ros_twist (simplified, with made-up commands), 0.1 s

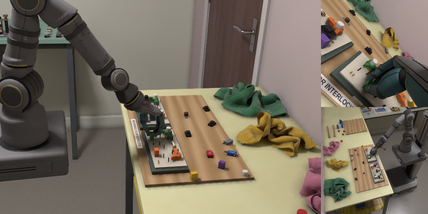R 433 -27 54, 4 0 -100, 100 -5 4, 7, tips 12 30 104, 18 49 105, 3 50 105. Base. Camera 169 -1134 676, 23 88 -43, 97 -23 4

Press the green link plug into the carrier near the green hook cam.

twist: {linear: {x: 0.000, y: 0.000, z: 0.000}, angular: {x: 0.00, y: 0.00, z: 0.00}}
gripper: {position: 0.000}
thumb: {thumb_x: 0.000, thumb_y: 0.000, thumb_z: 0.000}
index: {index_x: 0.000, index_y: 0.000, index_z: 0.000}
middle: {middle_x: 0.000, middle_y: 0.000, middle_z: 0.000}
cmd_vel: {linear: {x: 0.000, y: 0.000}, angular: {z: 0.00}}
